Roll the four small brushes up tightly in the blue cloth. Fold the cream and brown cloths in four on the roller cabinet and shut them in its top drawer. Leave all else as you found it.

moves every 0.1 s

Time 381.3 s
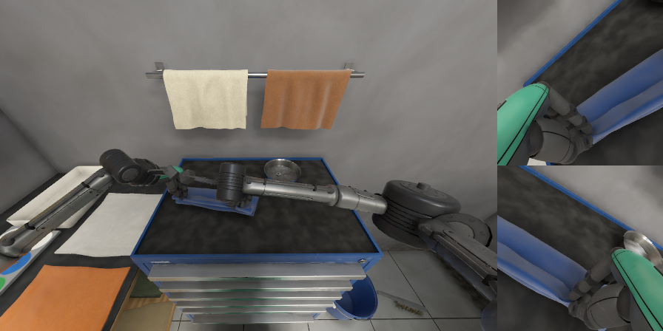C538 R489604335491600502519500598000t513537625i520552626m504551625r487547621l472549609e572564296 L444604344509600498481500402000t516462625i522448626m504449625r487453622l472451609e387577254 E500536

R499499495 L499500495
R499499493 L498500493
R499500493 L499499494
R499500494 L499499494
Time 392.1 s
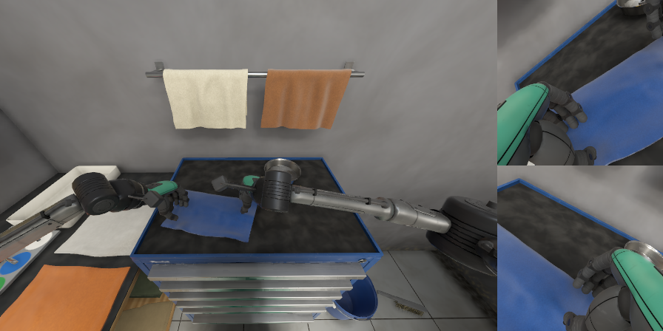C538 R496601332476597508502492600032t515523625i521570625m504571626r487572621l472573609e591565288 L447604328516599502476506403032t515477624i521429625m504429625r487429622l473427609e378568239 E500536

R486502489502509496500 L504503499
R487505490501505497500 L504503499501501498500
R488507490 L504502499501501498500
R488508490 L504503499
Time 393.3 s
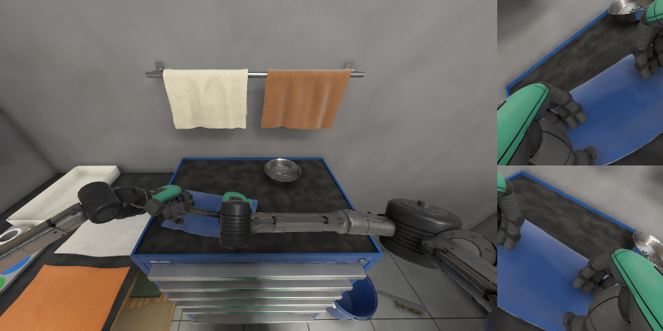C538 R484607323481597512511490599033t515523625i521570625m504571626r487572621l472573609e576571292 L451607327522598504473510404032t515477624i521429625m504429625r487429622l473427609e378570238 E500536

R500504500t500506500i500495500m500494500r500495500l500495500 L500503500t500495500i500504500m500504500r500505500l500505500
R500507499t500507499i500497499m500498499r500494500e501499500 L500507500
R500509499t500502500i500498500m500498500r500499500l500498500 L500509499501500500500i500504500m500504500l500505500
R500508499t500502500i500499500m500498500r500498500l500498500 L500509499t501497500i500501500m500501500l500502500
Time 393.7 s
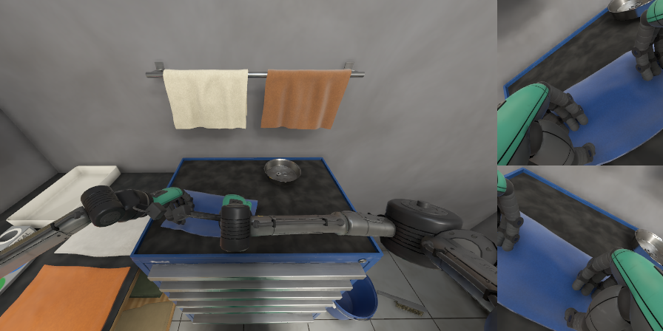C538 R484610323481597512511490599025t515528624i521567625m504568625r487568621l472569609e576571292 L451610327522597504473510404024t515472624i521433625m504434625r487434622l473432609e379570237 E500536

R500509499t500508498i500495499m500496499 L500509499t501492498i500503499m500502499
R500509499t500501500i500499500m500499500 L501508500t500499500i500500501m500500501
R500509499t500506498i500497499m500498499 L501508500t500496499i500503500m500501500
R500508500t500496501i500501501m500500501 L500508500t500504501i500500501
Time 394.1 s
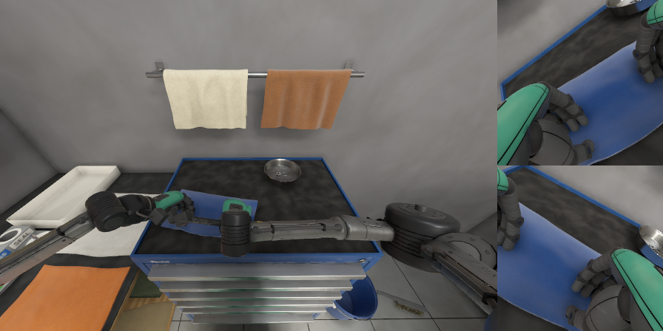C538 R484614323481598512511490599017t515532623i521564625m504565625r487566621l472568609e576573291 L451614327522597504473510404018t515468624i521435625m504434625r487434622l472432609e379572236 E500536

R500505500
L500502499t500504501i500499500
hold
hold
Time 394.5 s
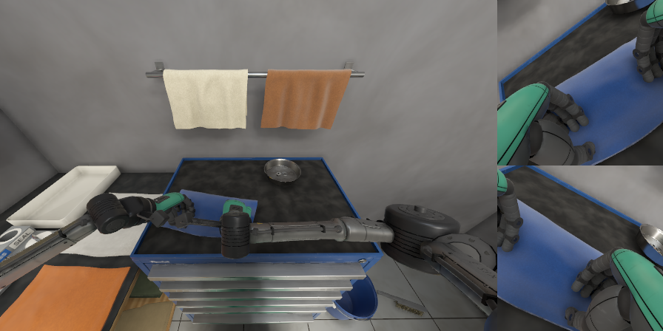C538 R484614323481597512511490599021t515529624i521565625m504565626r487566621l472568609e576573290 L451615327522597505473511404021t515471624i521435625m504435625r487434622l472432609e379572236 E500536

hold
L500500500
R500501500
Rt499498501 L500501500
R500501500
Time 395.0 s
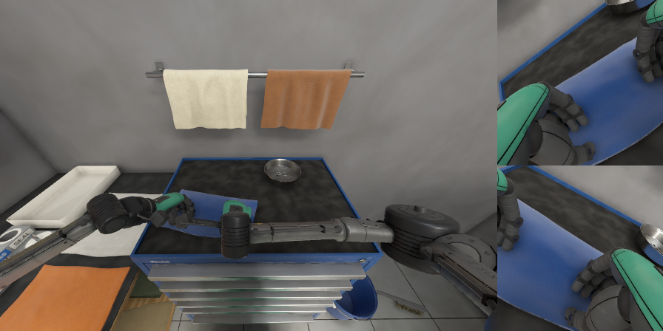C538 R484615323481597512511490599021t515529624i521565625m504565626r487566621l472568609e576573290 L451615327522597505473511404021t515471624i521435625m504435625r487434622l472432609e379572236 E500536

R500501500 L501502500t499502500
Rm500501499
hold
Rt499497500
hold
Rm500500501
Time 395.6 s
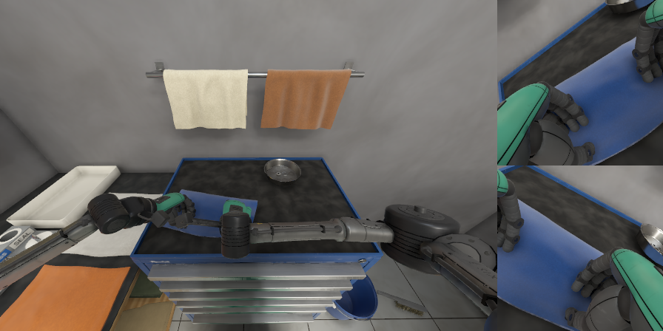C538 R484615323481597512511490599021t515529624i521565625m504565625r487566621l472568609e576573290 L451615327522597504473510404022t515471624i521435625m504435625r487434622l472432609e380573236 E500536

Lt500502501
Rt499494500i500503500m500503501r500503500l501503500 Lt500506501i500497500m500496501r500497500l500497500
Rt499487500i500509500m500510500r500508500l501509500 Lt500513500i500491500m500491500r500491500l500491500
Rt500481499i500513500m500517500r500511500l500512500 L500501500t500519500i500488500m500487500r500490500l500488500
Rt500480499m500517499r500510500l500510500 Lt500519500i500490500m500490500r500491500
